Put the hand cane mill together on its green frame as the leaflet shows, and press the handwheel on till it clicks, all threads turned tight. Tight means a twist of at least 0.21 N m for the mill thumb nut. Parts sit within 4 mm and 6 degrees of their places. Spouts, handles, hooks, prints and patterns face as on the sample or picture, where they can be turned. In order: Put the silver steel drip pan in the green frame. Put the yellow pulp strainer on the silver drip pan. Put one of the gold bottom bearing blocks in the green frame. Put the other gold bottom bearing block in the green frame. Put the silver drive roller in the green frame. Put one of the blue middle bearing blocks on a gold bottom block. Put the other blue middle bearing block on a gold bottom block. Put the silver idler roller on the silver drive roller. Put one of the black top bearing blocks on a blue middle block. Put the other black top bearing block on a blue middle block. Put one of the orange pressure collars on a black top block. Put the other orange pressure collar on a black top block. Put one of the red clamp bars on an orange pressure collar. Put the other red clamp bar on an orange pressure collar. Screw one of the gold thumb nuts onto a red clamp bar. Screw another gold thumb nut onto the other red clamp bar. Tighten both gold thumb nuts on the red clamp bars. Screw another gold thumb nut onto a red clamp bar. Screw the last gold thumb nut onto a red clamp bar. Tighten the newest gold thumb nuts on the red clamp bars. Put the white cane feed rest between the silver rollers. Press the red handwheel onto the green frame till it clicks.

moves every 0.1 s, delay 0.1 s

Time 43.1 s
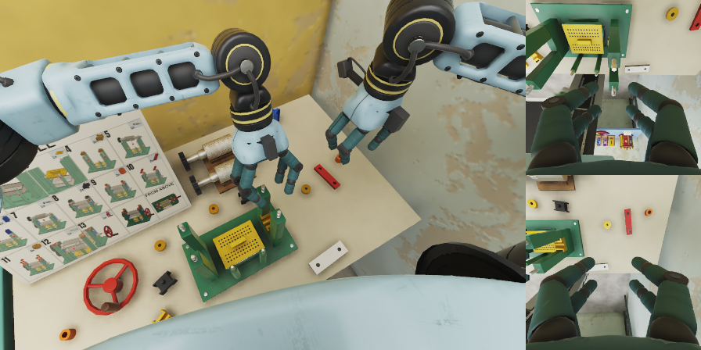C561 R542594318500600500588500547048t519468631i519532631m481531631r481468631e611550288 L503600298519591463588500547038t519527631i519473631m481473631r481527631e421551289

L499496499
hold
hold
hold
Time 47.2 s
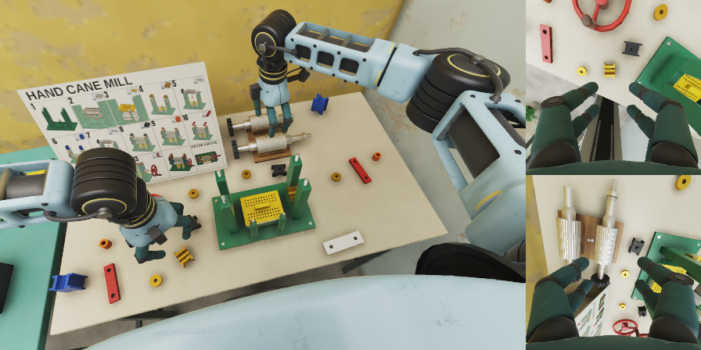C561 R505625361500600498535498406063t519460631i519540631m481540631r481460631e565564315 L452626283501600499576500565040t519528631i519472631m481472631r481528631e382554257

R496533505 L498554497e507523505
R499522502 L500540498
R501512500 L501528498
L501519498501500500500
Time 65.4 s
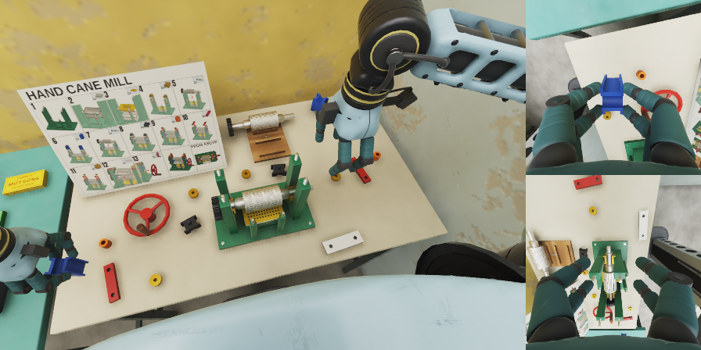C561 R534595315499600501521501402059t519462631i519537631m481538631r481462631e610551291 L398629272500600500497500600024t518518630i519478631m481479631r481519630e374551204

R565499507e523493456 L571464529500523500500e494494577
R549499505e517494460 L571464528500524500500
R531500503 L571464528500524500500
R517500501 L571464527500524499500
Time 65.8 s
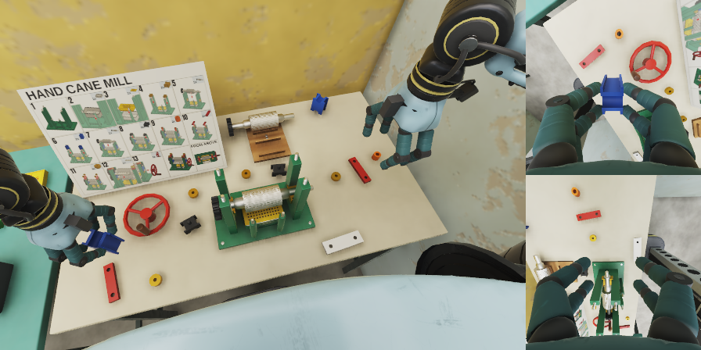C561 R559594318500600500521500402059t519462631i519537631m481538631r481462631e620548272 L424615283499600500526500597024t518518630i519478631m481479631r481519630e372550228

L572464526500523499500
L572464526500523499500
L572464525500523499500
L573464525500523499500
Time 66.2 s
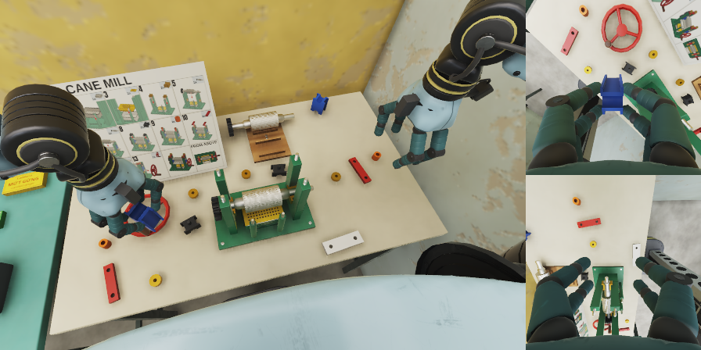C561 R563594318500600500521500402059t519462631i519537631m481538631r481462631e621548268 L447603291499600500551501586024t518518630i519478631m481479631r481519630e380544255

L573463525500523499500
L573463524500524499500e563479551
L573463524500524498500
L574464523501524498500
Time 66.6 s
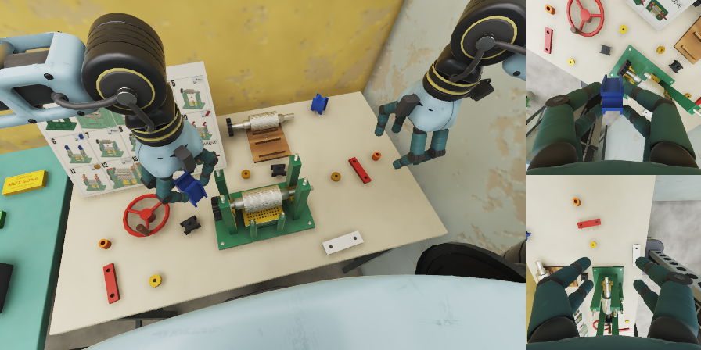C561 R563594318500600500521500402059t519462631i519537631m481538631r481462631e621548268 L470591299498600499571502570024t518518630i519478631m481479631r481519630e398537276

L574466523501524498500
L575470523501524499500
L575481523501524499500
L575496522501524499500
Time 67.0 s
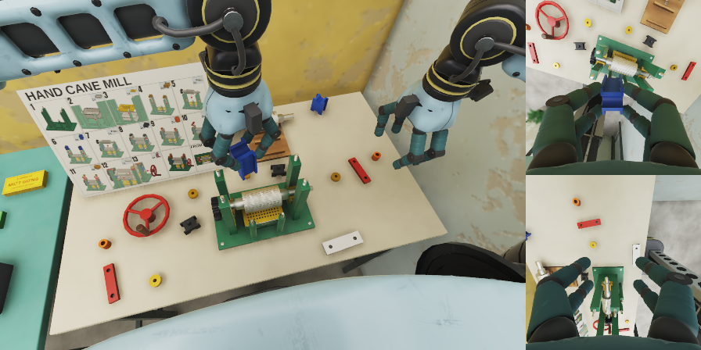C561 R563595318500600500521500402059t519462631i519537631m481538631r481462631e621548268 L491582306499600499586501551024t518518630i519478631m481479631r481519630e422532286

L564515518501521498500
L547534513501515498500
L528540508501509498500
L513536504501505499500
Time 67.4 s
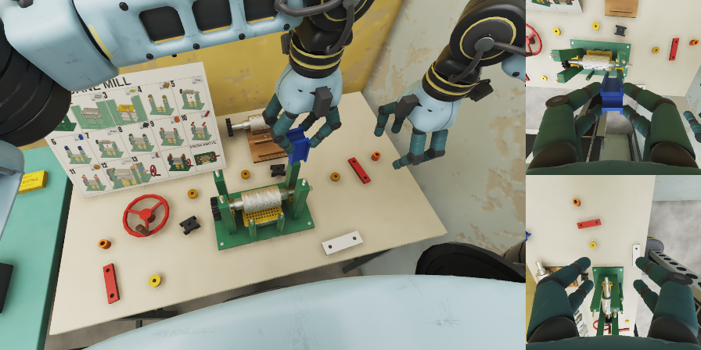C561 R563595318500600500521500402059t519462631i519537631m481538631r481462631e620548268 L516583313499600499597501526024t518518630i519478631m481479631r481519630e444534289

L505525502
L501515499t500487496m500523490
L501508499
L500504499
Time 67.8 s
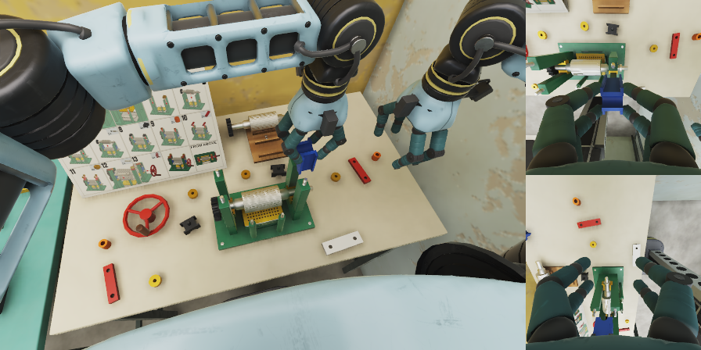C561 R563594317500600500521500402059t519462631i519537631m481538631r481462631e621548268 L520593315499600499598501522024t518518630i519478631m481479631r481519630e448539290

L499502499
hold
hold
hold
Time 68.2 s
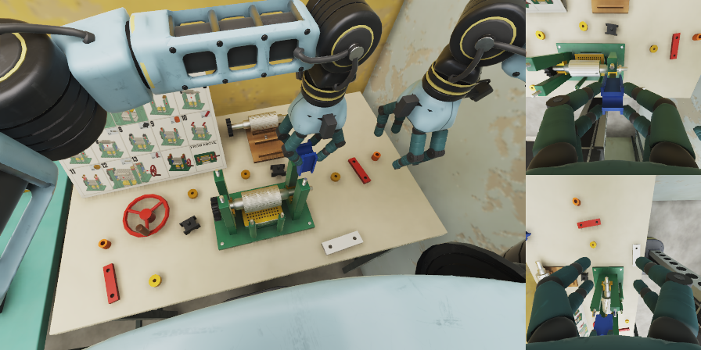C561 R563595318500600500521500402059t519462631i519537631m481538631r481462631e621548268 L520594315500600500598500522024t518519631i519478631m481479630r481519630e447539290

hold
hold
hold
R498499498 L498499498
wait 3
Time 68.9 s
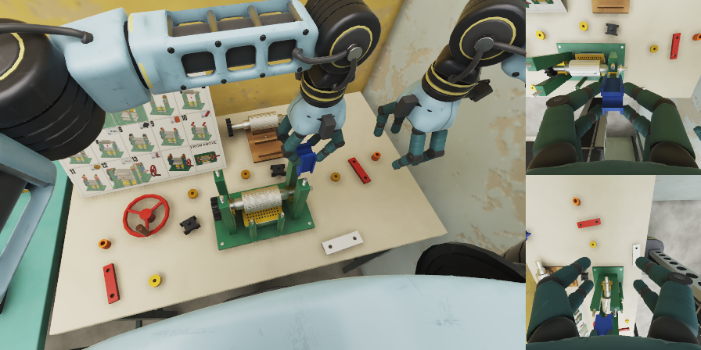C561 R563594317500600500521500402059t519462631i519537631m481538631r481462631e621548268 L520594315500600500598500522024t518519631i519478631m481479630r481519630e447539290

hold
L498506500501501501500
L498512501
L498516500501501501500
L499517500
